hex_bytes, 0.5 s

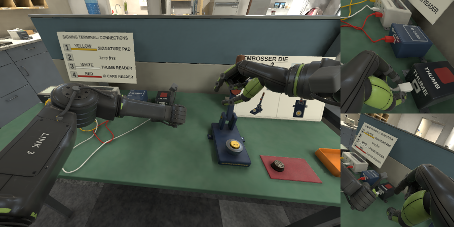R 139 188 311, -49 82 30, -36 -50 79, 15, tips 14 25 124, 15 68 125, 7 43 74, -10 41 66, -21 39 60. L -52 415 543, 14 61 78, 99 -5 -14, 6, tips 14 -30 125, 16 -57 126, 6 -45 63, -10 -43 56, -22 -42 51. Base. Head 5 39. Camera 452, 0 63 78, 100 0 0

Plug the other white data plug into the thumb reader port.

800800800800800800D8680080080080080080080080080080080080080080080084580885280481878DFFF800800800800800800800800800800800800800800800800800800800800
